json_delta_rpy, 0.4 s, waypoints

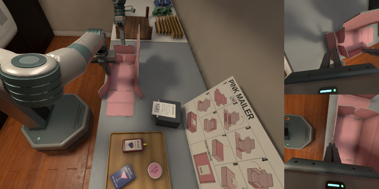R 561 -30 66, 6 17 -98, 100 -4 5, 3. L 645 217 94, 7 -44 -90, -8 -90 43, 12. Base. Camera 685 -613 660, 9 58 -81, 100 -6 6

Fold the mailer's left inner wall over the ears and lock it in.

{"right": {"position": {"x": 1.0, "y": 0.2, "z": -10.8}, "rotation": {"roll": -0.2, "pitch": -0.3, "yaw": -0.1}, "grip": 0.00}, "left": {"position": {"x": 0.1, "y": -60.6, "z": 5.9}, "rotation": {"roll": -4.5, "pitch": -5.8, "yaw": -0.6}, "grip": 0.61}, "base": {"forward": 0.0, "left": 0.1, "turn_left": 0.0}}
